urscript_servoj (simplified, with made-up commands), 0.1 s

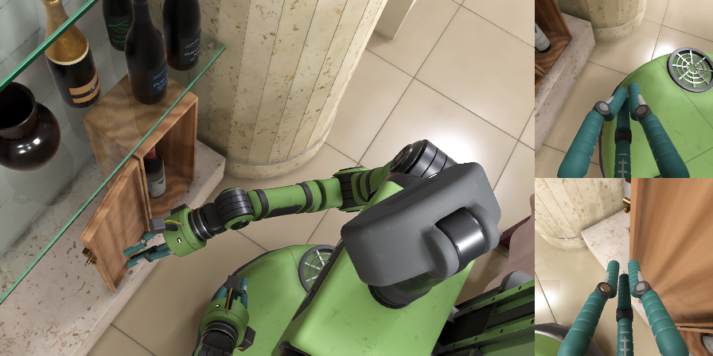R joints 11 16 -46 115 21 -47 149, 443 92 278, 53 71 -46, 83 -33 45, 14. L joints 12 57 -71 137 -153 31 35, 243 10 236, 20 -78 -59, -72 -52 45, 12. Torso joints 275. Camera 178 290 1386, 11 -41 -91, -84 -53 13
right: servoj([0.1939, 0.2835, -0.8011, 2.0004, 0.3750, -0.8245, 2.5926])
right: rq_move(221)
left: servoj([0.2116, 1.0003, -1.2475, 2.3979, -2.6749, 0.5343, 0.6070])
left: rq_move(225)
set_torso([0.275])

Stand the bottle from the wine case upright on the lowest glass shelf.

right: servoj([0.1359, 0.2938, -0.7747, 2.0355, 0.2870, -0.8324, 2.6079])
left: servoj([0.2113, 0.9998, -1.2472, 2.3986, -2.6758, 0.5356, 0.6073])
left: rq_move(230)
